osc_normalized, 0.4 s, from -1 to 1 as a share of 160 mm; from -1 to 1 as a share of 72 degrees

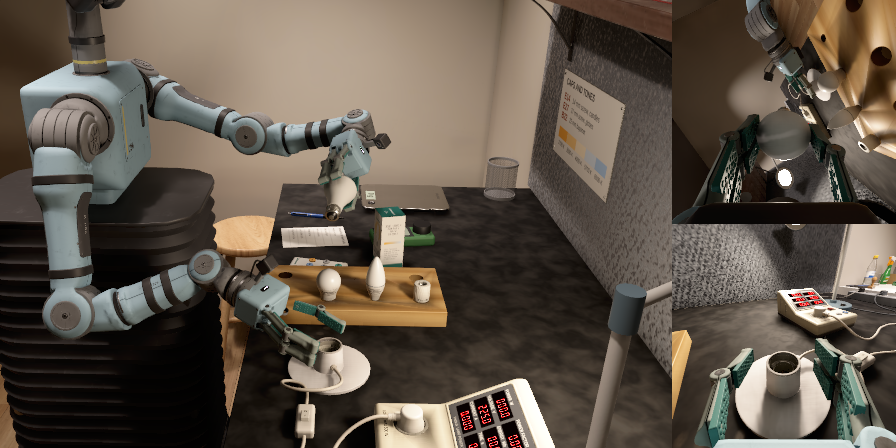R 481 -400 58, 84 -48 -24, -50 -87 0, 75. L 506 -133 207, -17 -95 -25, 51 14 -85, 60. Camera 495 -1289 646, 0 91 -40, 100 1 2

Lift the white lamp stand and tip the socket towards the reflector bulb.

[0.028, -0.021, -0.122, 0.000, 0.000, 0.000, -0.26, 0.000, 0.000, 0.000, 0.000, 0.000, 0.000, 0.07]
